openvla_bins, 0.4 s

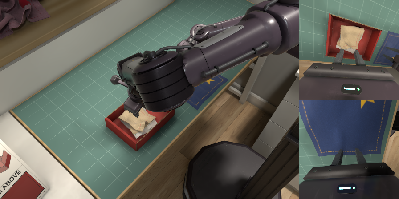R 135 -57 1244, -3 61 79, 75 54 -39, 40. L -37 36 1038, -1 44 90, 55 -75 37, 35. Base. Camera 979, 3 -61 -79

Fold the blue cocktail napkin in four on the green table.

148 103 130 128 127 127 93 149 109 140 121 107 88 80 128 128 128
